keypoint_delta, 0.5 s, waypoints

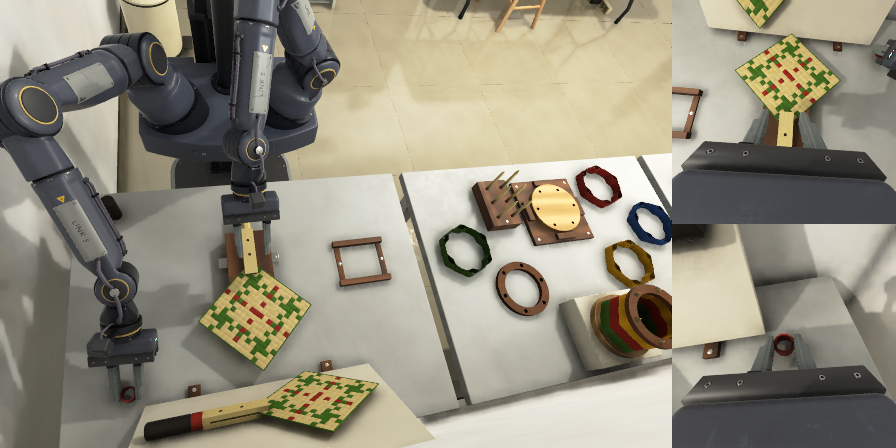R -232 915 55, 9 62 -78, -99 0 -12, 28. L -20 828 333, 13 76 -63, -98 0 -20, 44. Base. Camera 942, 17 88 44, 98 -19 0

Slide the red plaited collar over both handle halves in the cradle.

R516423610470498495527511513 L617423519499501500499501500 B500500500
